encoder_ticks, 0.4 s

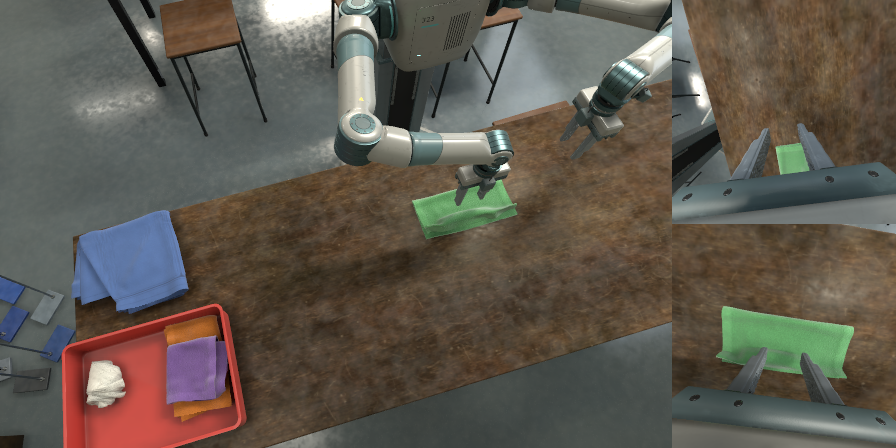R joints 99 22 -103 104 -85 78 -99, 566 -48 82, 0 0 -100, 1 100 0, 61. L joints 101 46 -88 112 -79 96 -23, 549 229 202, 0 0 -100, 100 -1 0, 51. Torso joints 739. Base. Camera 1034 -548 1238, -40 8 -91, 28 96 -4
3169,2296,873,3233,1081,2940,926,61,3202,2570,1048,3327,1150,3143,1785,51,739,0,0,2048

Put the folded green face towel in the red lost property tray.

3147,2293,852,3238,1052,2915,938,61,3202,2569,1048,3327,1151,3144,1785,51,739,0,0,2048
